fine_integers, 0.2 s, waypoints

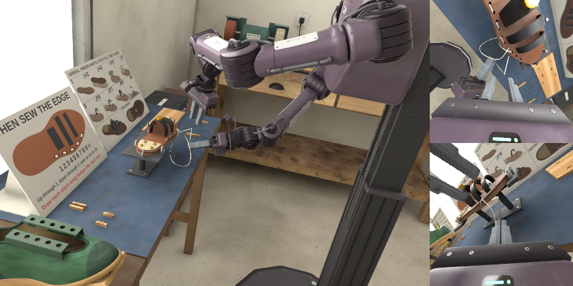R 510 -51 59, 91 34 -22, 14 -79 -60, 1. L 510 -73 157, 15 -17 -97, 78 -59 22, 26. Base. Camera 269 1064 646, 13 -89 -44, -97 -21 14
50973,-5069,5888,-20472,3185,-14446,100,51000,-7263,15728,26213,12918,819,2563,0,0,0

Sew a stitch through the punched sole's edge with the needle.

50367,-5097,6462,-19327,4443,-13505,31,50534,-7676,15138,24924,14798,185,2563,12,-1,1
